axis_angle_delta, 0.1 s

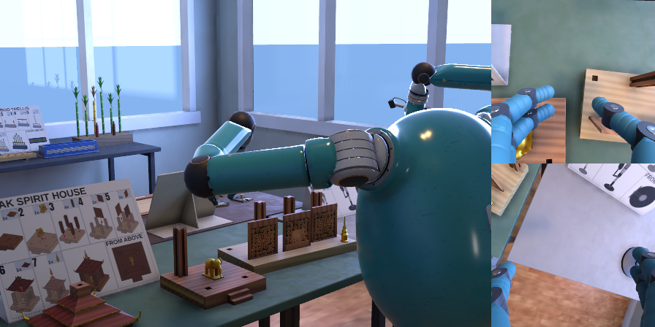R 391 -412 327, 35 -16 -92, 45 -84 31, 126, tips 0 -75 146, 12 74 147, -12 74 147. L 552 195 215, 42 -2 -91, -1 -100 2, 42, tips 0 30 145, 12 -29 146, -12 -29 146. Camera -867 1232 638, 77 -61 -18, -62 -78 -1

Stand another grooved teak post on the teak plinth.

right position: 0.0 0.0 0.0; rotation: 0.92 -0.14 0.35 0.1; thumb: 0.0 0.0 0.0; index: 0.0 0.0 0.0; middle: 0.0 0.0 0.0
left position: 1.4 -5.0 0.0; rotation: 0.02 -0.01 -1.00 1.1; gripper: 4.2; thumb: 0.0 0.0 0.0; index: 0.0 0.0 0.0; middle: 0.0 -0.1 0.0
